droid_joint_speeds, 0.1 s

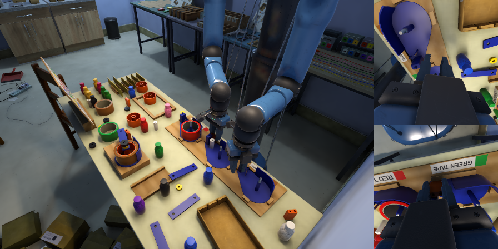R joints -52 3 92 0 -95 -128, 309 81 41, 0 0 -100, 0 100 0, 27. L joints 12 -4 108 0 -104 49, 405 282 92, 0 0 -100, 87 -50 0, 24. Torso joints 780. Base. Camera 829 532 694, -47 -59 -66, -78 62 0

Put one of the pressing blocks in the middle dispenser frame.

[0.00, 0.00, 0.00, 0.00, 0.00, 0.00, 0.55, 0.00, 0.00, 0.00, 0.00, 0.00, 0.00, 0.75, 0.000, 0.000, 0.000, 0.00]
